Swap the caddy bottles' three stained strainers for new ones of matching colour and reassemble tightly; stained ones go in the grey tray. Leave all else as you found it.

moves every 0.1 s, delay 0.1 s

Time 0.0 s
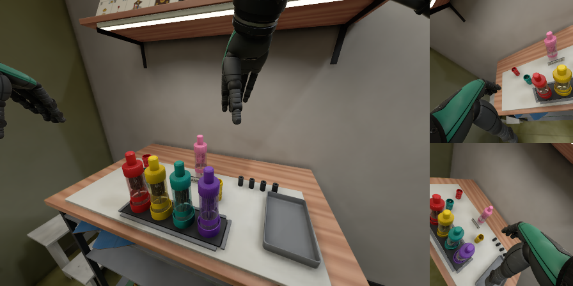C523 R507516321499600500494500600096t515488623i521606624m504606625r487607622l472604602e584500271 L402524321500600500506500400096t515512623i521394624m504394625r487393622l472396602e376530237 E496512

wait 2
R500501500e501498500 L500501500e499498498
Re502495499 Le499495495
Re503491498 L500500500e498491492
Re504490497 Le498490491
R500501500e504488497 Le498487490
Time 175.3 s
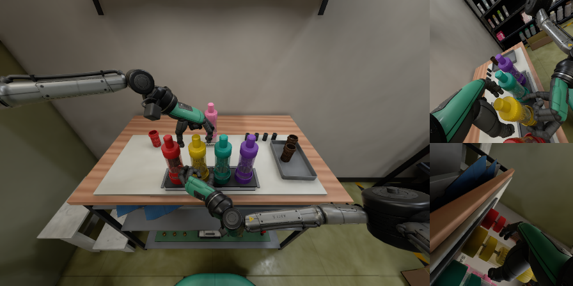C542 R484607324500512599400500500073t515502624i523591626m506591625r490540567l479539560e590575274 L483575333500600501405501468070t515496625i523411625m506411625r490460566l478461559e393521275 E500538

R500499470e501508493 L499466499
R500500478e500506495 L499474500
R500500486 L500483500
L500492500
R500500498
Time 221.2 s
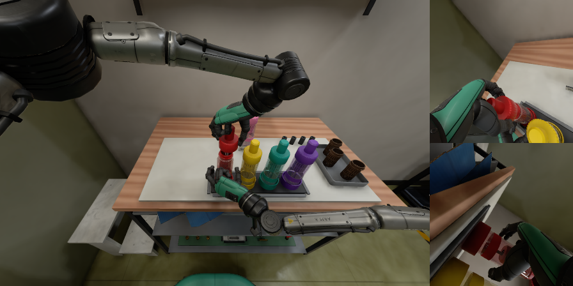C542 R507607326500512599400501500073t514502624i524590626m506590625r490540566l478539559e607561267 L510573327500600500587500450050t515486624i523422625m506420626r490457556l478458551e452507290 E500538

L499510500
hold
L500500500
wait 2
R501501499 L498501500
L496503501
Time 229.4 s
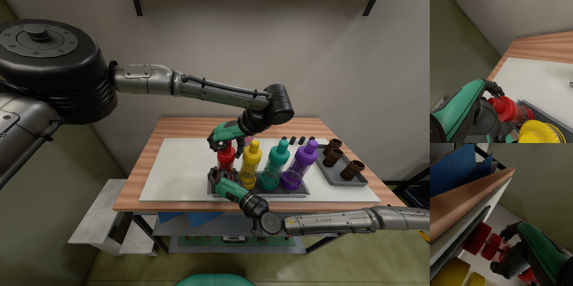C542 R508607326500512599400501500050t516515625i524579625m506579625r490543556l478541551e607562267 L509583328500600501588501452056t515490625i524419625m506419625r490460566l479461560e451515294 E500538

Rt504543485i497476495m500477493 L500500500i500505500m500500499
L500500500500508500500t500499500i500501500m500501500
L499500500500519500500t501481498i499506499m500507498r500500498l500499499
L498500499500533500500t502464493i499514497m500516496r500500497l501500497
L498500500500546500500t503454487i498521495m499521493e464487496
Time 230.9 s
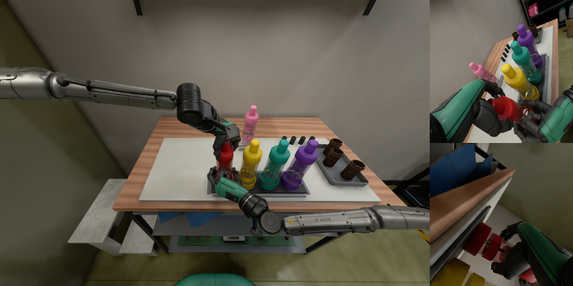C542 R507607326500512599400501500050t514515624i523580625m507580626r490543556l478541551e607561267 L508583327500600500422500437050t517487625i524423625m505422625r490459558l479460552e409515285 E500538

L498501501499544500500t500495500i500503500m500503500r500500501l500500501e499549509
L497501501499545500500t500501500i501500500m500499500r500501501l500501501e507548510
L497501500499549501500t500502500i500499500m499499500
L497501500500553501500t499502500i500499500m500499500
L499501500499549500500t497497500i499501500m501501500r500500504l501501504
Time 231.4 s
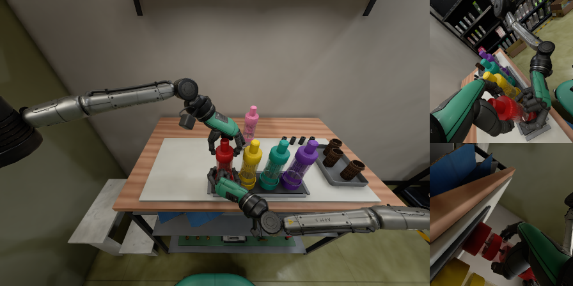C542 R508607326500512599400501500050t514515624i523580625m507580626r490543556l478541551e607562267 L507583327500600500401500511055t518489625i525420626m505419626r490459558l478460553e411535290 E500538

L499500500499539500500t498492499i499505499m501503499r500500505
Rt508542486m499475492 L499500500499523500500t498495500i499503500m501501500
L499500500500510500500t499502500i500498500m501497500l500500502e509497503
Lt500507500i500494500m501493500r500500502l500500502
Lt500508500i500494500m501493500
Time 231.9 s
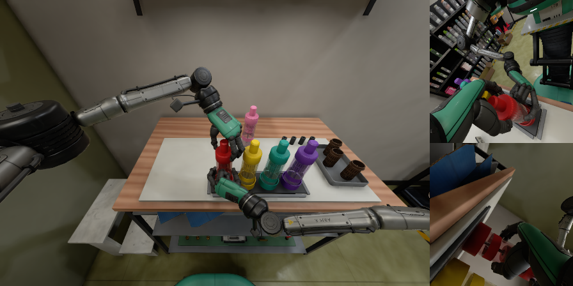C542 R507607325500512599400501500050t514515624i523580625m507580626r490543556l478541551e607561267 L507583327501600500423501564057t515488625i524416626m506416626r491459563l479461557e424538294 E500538

Li500495500m501495500r500500502l500500502
Li500498500m501498499
L500499500500499500500
L500499500500490500500m500501500
L501500500500477500500
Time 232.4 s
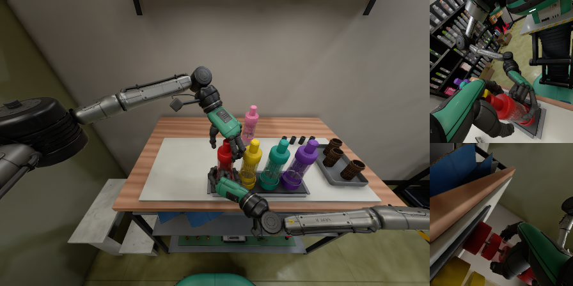C542 R508607325500512599400501500050t516515624i523580625m506579625r490543556l478541551e607561267 L507583327500600500422500562070t515495625i524411625m507410625r491459565l479461559e423538294 E500538

L501501500500462500500r500500501
L501500500500451500500e463487485
L501499499500448500500
L501499499500451500500
L502500500500454499500
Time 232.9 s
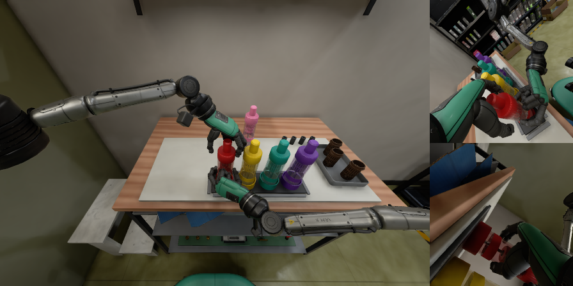C542 R508607326500512599400501500050t516515624i522580625m506579625r490543556l478541551e608561267 L507583327500600500400500500070t515495625i524411625m507411625r491460566l479461560e410533289 E500538

Rt504543485i499476495m499477492 L502500500501455499500
L501500500500455500500
L501499500500453500500
L501499501500450500500
L502499501501447500500
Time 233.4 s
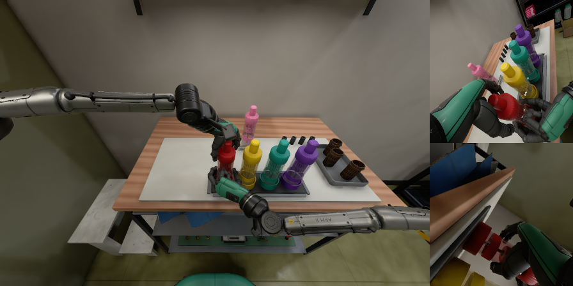C542 R508607325500512599400501500050t516514624i523579625m506579625r490543556l478541551e608561267 L508584327500600499431500427070t515495625i524411625m507411625r491459566l479461560e408523287 E500538

L502500501501445500500
L502499501501443501500e549493516
L502499501500442501500
L502499500500442501500e556502511
L502501499499443501500e553500506
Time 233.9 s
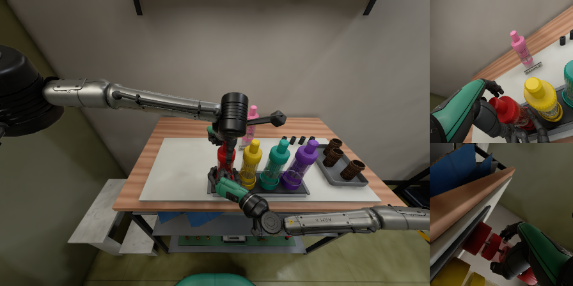C542 R508607325500512599400501500050t516514624i523579625m506579625r490543556l478541551e607561267 L508583328501600501522501403070t515495625i524411625m507411625r491459566l479461560e429520294 E500538

Re499500500 L502500499499449501500t500496500i500505500m500505500e549490500
L502498499499458501500e540487496
L501499499500472501500t500496500i500505500m500505500e527488495
Lt500496500i500505500m500505500
Lt500496500i500505500m500505500e506494498
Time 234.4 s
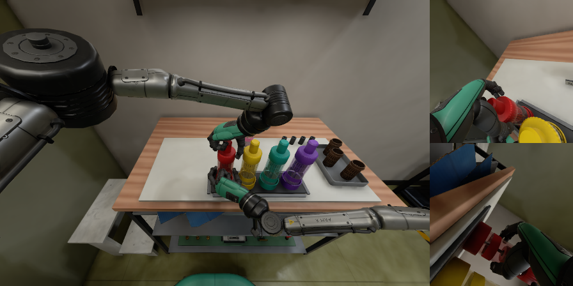C542 R508607325500512599400501500050t516514624i523579625m506579625r490543556l478541551e607561267 L509583328500600501586501449061t515492625i524415625m507415626r491459566l479461560e450517294 E500538

Rt503544486 L500500500499500500500t500496500i500505500m500505500
Lt500501500i500505500m500505500
L500500499500501500500i500505500m500500499
L500500499500511500500t500492500i499503500m500504499
L500500500500528500500t501473496i499510498m500511497r499500497l500499498
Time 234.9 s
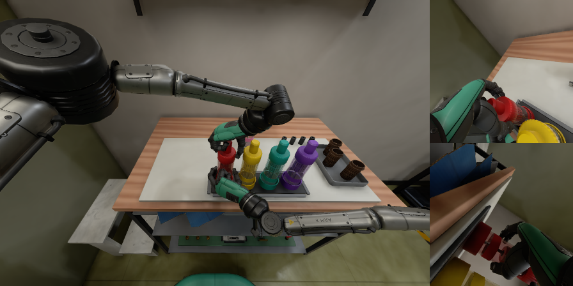C542 R508607325500512599400501500050t515514624i523579625m506579625r490543556l478541551e607561267 L509584328499600501587501451055t515491625i524422626m506420626r491459566l479461560e452515293 E500538

L499500500499543500500t503458490i498517497m499519495l501500497
L498500499500552500500t503455486i498521495m499522493l501500497
L498500499500556499500t502455486i498523495m499524493r500500497l501499497
L498500499500557500500l501500497e447500492
L498500499500555500500t497456486r500500497l500500498
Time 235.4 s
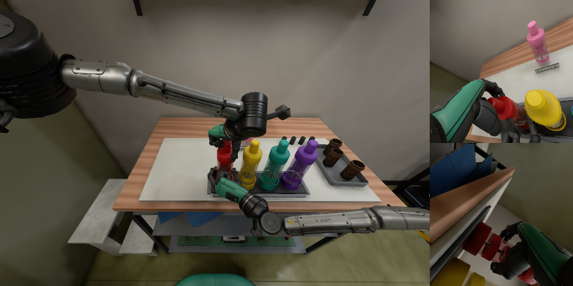C542 R508607326500512599400501500050t515514624i523579625m506579625r490543556l478541551e607562267 L509584327500600500531500405050t520487625i523423625m505421625r490460563l479461556e434512292 E500538

L499500499500551500500t493455485m501521493r500500497l500500498e454505488
L499500499501538499500
L499500500501520499500t486456485r500499497l500499498
Lt483456485i499524494l500499498
Lt480457485r500499498
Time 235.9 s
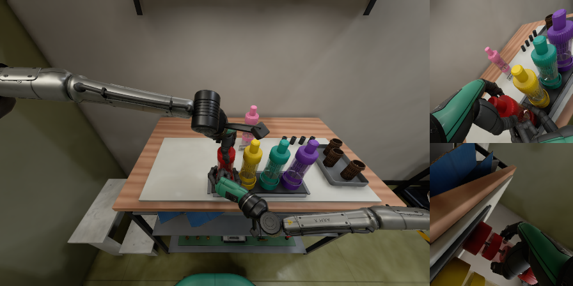C542 R508607326502512599400501502049t515515624i523579626m506579626r490543556l478541551e607562267 L509583327500600500461501408047t530485624i523422626m504424625r490460559l479460553e416514288 E500538

Lt479456485m503520493r500499498l500499499
L500500499500506500500
L499500499500513500500
L499500500500514500500r500498499
L499500500500510500500
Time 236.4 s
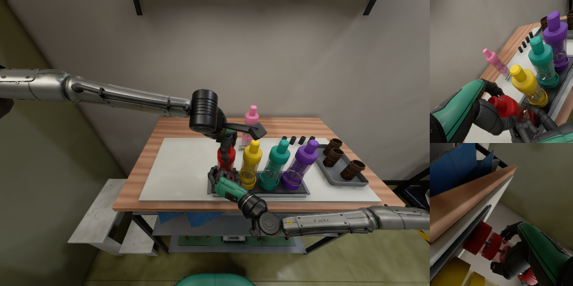C542 R508607326503511599400501503049t515515624i523579626m506578626r490543557l478541551e607562267 L509583327500600500455500411048t528486624i523422626m505424625r490458556l478459551e415515288 E500538

L500500499
hold
hold
Rt501523496i499488498m500488497r500500499 Lt488477496i500513498m501510498
Rt499500500i500499500m500499500r500500501 Lt501500500i500501500m500501500
Rt500499500i500501500m500501500r500499500 Lt500501500i500499500m500499500
